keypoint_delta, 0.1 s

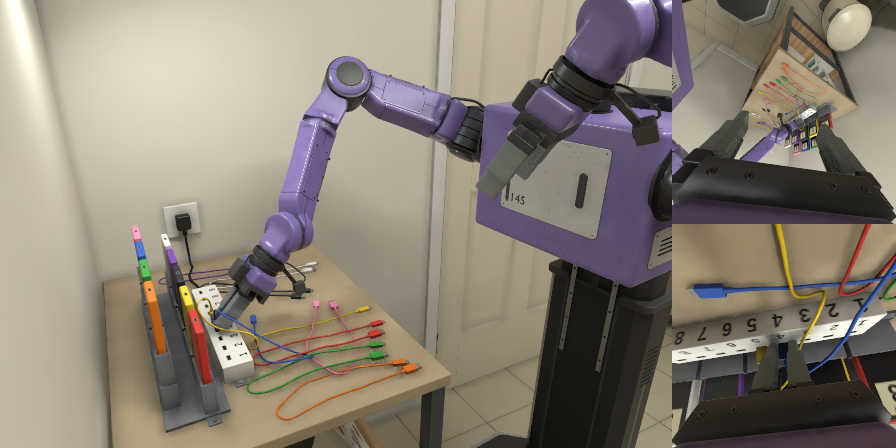R -230 508 797, -63 72 -29, 43 0 -90, 15. L 215 183 608, -39 86 33, -65 0 -76, 94. Base. Camera 1343, -1 37 93, 100 3 0

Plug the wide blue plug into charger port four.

R499503500508502486495502513 L498500500501501499501501500 B500500500
